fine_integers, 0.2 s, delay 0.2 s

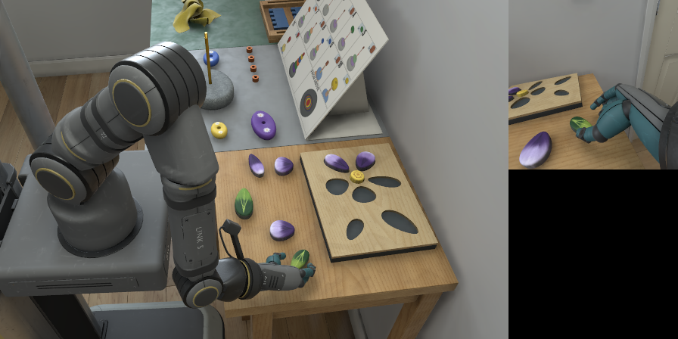R 408 -62 42, 36 70 -62, 89 -45 0, 27, tips 12 12 105, 12 66 106, 5 37 63. Base. Camera 314 -514 778, 3 68 -73, 100 -4 0
40767,-6190,4167,-21081,-12929,-10284,2662,1244,1206,10461,1248,6599,10558,525,3657,6276,0,0,0

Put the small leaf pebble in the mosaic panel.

41714,-4452,2056,-21137,-12884,-10312,2122,1244,1606,10461,1248,6099,10558,525,3586,6222,1,26,0
